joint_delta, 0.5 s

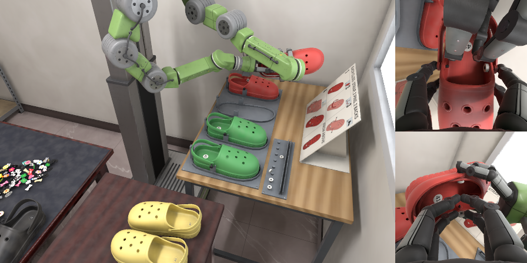R joints -51 -30 53 70 -51 -33 129, 507 161 255, 88 43 -19, 47 -73 49, 0, tips 18 -7 146, 18 6 146, -18 14 147, -18 -13 147. L joints -25 38 33 8 9 -152 11, 560 182 253, -14 89 -44, -26 39 88, 111, tips 18 74 145, 18 -53 152, -18 -44 148, -18 63 144. Torso joints 790. Base. Camera 615 -1040 898, -28 70 -66, 94 35 -3

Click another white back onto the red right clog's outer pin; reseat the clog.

R508547487463501509494500t500503499i500496498m500494497r500506498 L500500500500500500501485t500448503i501577475m501565471r501423478 B500500500
